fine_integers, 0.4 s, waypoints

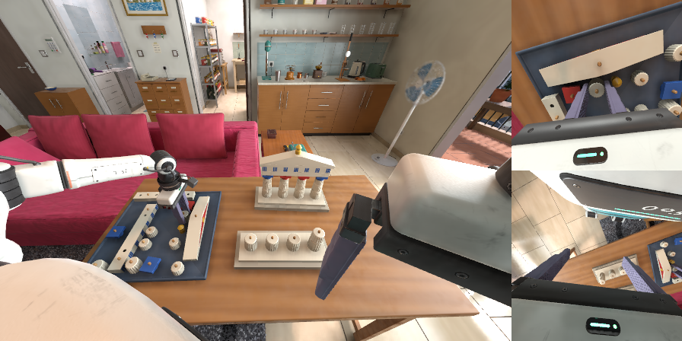R 248 -60 374, 0 0 -100, 1 100 0, 128. L 383 493 39, 0 1 -100, -91 -41 0, 37. Base. Camera 146 42 593, 69 38 -61, 48 -88 0
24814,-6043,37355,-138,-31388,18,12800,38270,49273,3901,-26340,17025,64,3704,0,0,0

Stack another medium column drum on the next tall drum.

24780,-6031,37354,-137,-31391,16,12800,38501,48148,9838,-26350,17032,63,2450,-3,4,5
